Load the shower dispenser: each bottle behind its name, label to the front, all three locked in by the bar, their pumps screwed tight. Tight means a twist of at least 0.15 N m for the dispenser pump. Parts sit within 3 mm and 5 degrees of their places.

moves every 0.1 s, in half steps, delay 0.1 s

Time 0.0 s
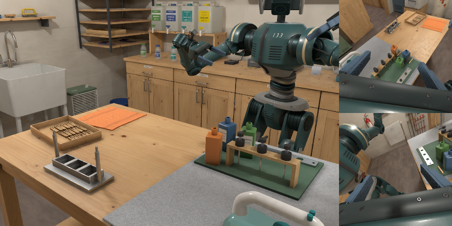C520 R555563609579531448441521422110e531589696 L621528523414551492510532594110e703566536

hold
B502499497
B508495488
B516490476
B525485464
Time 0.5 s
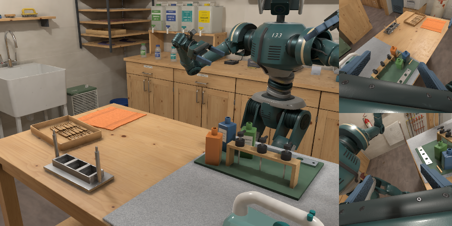C520 R552563611578532446439521424110e530589697 L616528523414551494512532594110e700566535

B532480453
B539476444
B544472435
B548469429
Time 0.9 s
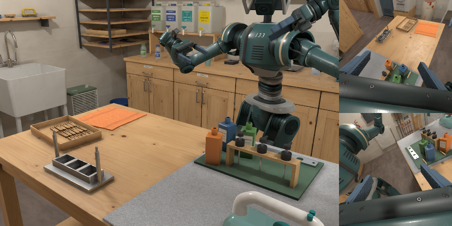C520 R530563624570532435428521433110e521589711 L580528527414551507526532591110e669566528

B550467424
B552465421
B553465419
B553465420
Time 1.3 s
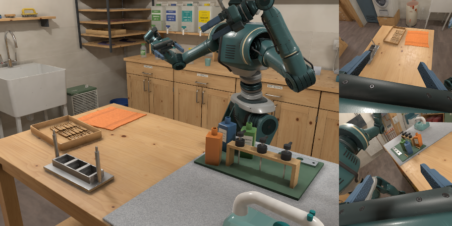C520 R500563650553532421415521451110e511589736 L527528545418551526546531583110e616566526

B550467424
B547469429
B543472435
B538475443
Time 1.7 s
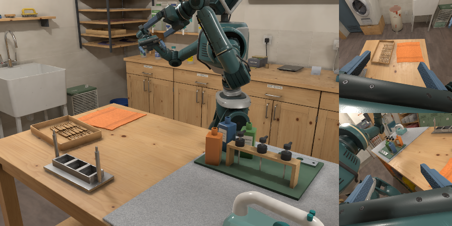C520 R477563682535531412407521471110e507589764 L481528573426551543563531571110e562566535

B532480452
B525485463
B517490475
B509495487
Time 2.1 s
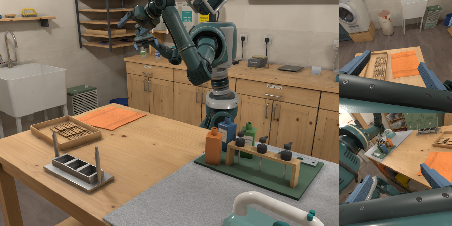C520 R466563703523531408404521483110e508589782 L456528595432551552572532562110e528566548

hold
hold
hold
hold
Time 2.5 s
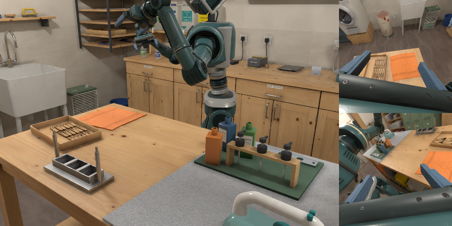C520 R466563705522531408404521484110e508589785 L454528597432551553572532562110e523566550

hold
hold
hold
hold
L497500500
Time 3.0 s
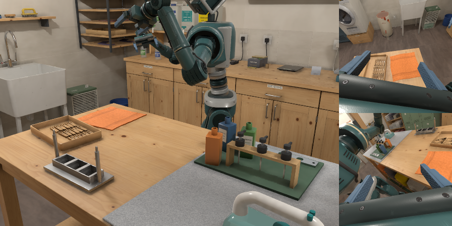C520 R466563705522531408404521484110e508589785 L454528597432551553572532562110e523566550

L494502500501498499500
L489502497504496496500
L485504495506496495500
L478506494507494493500e493502501
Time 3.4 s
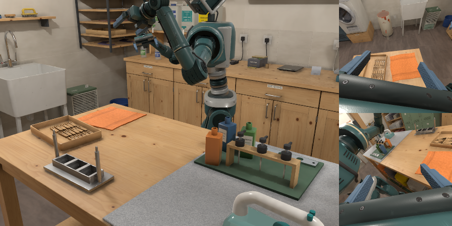C520 R466563705522531408404521484110e508589785 L452528596432551553572529563110e523566550

L473508492510492493500e487504504
L468510492512490492500e487502504
L462514489512488489500e489498502
L458516487513486488500e490496501
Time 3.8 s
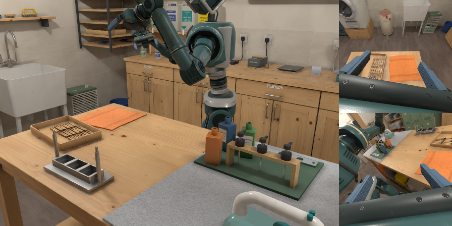C520 R466563705522531408404521484110e508589785 L446530595432551553569520569110e521566551

L452520484515484486500e489498502
L448524483515482486500e489498502
L447528481516480485500e489496502
L444534478515478483500e484496504
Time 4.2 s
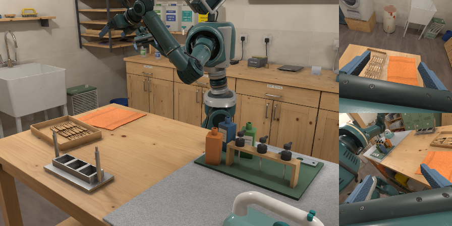C520 R466563705522531408404521484110e508589785 L436534591432553550562505579110e519565551

L440538474513476482500e484494504
L440544471513474482500e484494504
L442548467513472482500e489494502
L442554461513470482500e489494502
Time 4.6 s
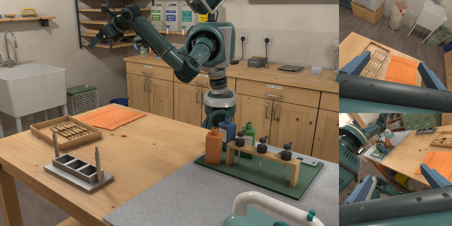C520 R466563705522531408404521484110e508589785 L424543586431557543546489588110e516563552

L443556457510468482500e489492502
L445560453508468482500e487494504
L448564447506466483500e489488502
L454568442505464485500e493488501
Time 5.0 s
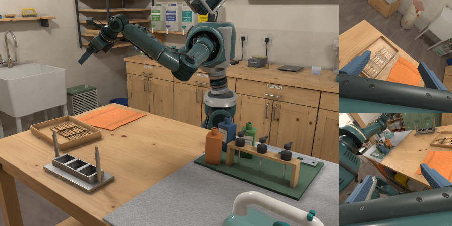C520 R466563705522531408404521484110e508589785 L412555576430564532523477595110e513562552

L461568435502462484500e493488501
L467568430500462486500e493488501
L473566424499462487500e493488501
L481566419498462489500e494486500
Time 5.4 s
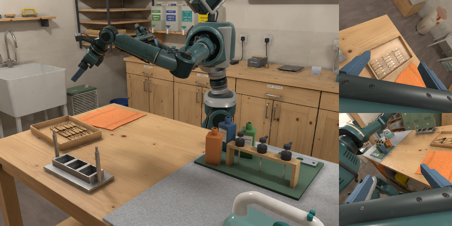C520 R466563705522531408404521484110e508589785 L404570562431571515494474596110e511559553

L489562415496464490500e497488500
L497558412495464491500e497492500
L503554410492464491500e497490500
L507548408490464493500e497488500
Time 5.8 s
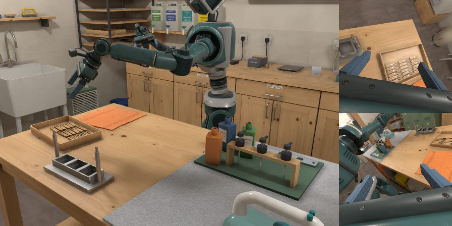C520 R466563705522531408404521484110e508589785 L402583544436576495466478592110e510557553

L513542408489466494500e497490500
L520538410487470495500e500490497
L523532413489472497500e501490499
L524524414489472497500e500492500
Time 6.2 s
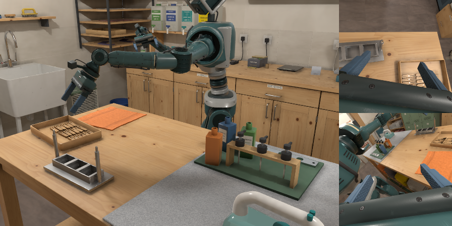C520 R466563705522531408404521484110e508589785 L405592525443578474445486582110e509555553

L527522420487474498500e499494499
L528516424487476498500e501494499
L530512430489480500500e504492496
L529508437489482500500e503494497
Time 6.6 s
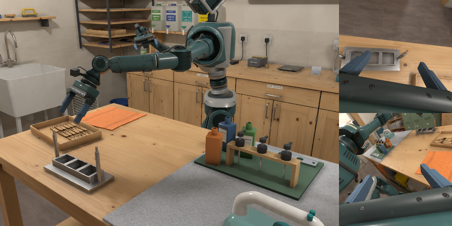C520 R466563705522531408404521484110e508589785 L410596508450576458430493571110e509553553

L527506444489484500500e503496497
L524504450492486500500e499498499
L521502458493488501500e501498499
L519502465494490500500e501498499
